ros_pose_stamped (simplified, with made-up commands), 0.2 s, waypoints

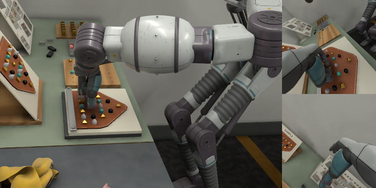R 774 -186 1199, 0 0 -100, 100 0 0, 119, tips 21 -14 152, 30 130 154, 6 130 155. L 700 325 809, 1 5 -100, 10 99 5, 2, tips 24 -40 133, 27 -69 135, 8 -56 79. Camera 1036 1356 1357, -40 -82 -42, -91 41 8
right_pose: {position: {x: 0.7736, y: -0.1861, z: 1.1995}, orientation: {x: 0.707, y: 0.707, z: 0.000, w: 0.001}}
right_gripper: {position: 0.1190}
right_thumb: {thumb_x: 0.0213, thumb_y: -0.0136, thumb_z: 0.1519}
right_index: {index_x: 0.0299, index_y: 0.1296, index_z: 0.1536}
right_middle: {middle_x: 0.0057, middle_y: 0.1302, middle_z: 0.1545}
left_pose: {position: {x: 0.7004, y: 0.3247, z: 0.8087}, orientation: {x: 0.051, y: 0.998, z: 0.023, w: 0.004}}
left_gripper: {position: 0.0016}
left_thumb: {thumb_x: 0.0241, thumb_y: -0.0404, thumb_z: 0.1331}
left_index: {index_x: 0.0274, index_y: -0.0689, index_z: 0.1349}
left_middle: {middle_x: 0.0084, middle_y: -0.0558, middle_z: 0.0789}

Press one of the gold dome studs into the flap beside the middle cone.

right_pose: {position: {x: 0.7729, y: -0.1863, z: 1.1999}, orientation: {x: 0.707, y: 0.707, z: 0.000, w: 0.000}}
left_pose: {position: {x: 0.6993, y: 0.3257, z: 0.8257}, orientation: {x: 0.049, y: 0.999, z: 0.022, w: 0.002}}
left_gripper: {position: 0.0031}
left_thumb: {thumb_x: 0.0241, thumb_y: -0.0399, thumb_z: 0.1333}
left_index: {index_x: 0.0274, index_y: -0.0719, index_z: 0.1349}
left_middle: {middle_x: 0.0084, middle_y: -0.0548, middle_z: 0.0819}
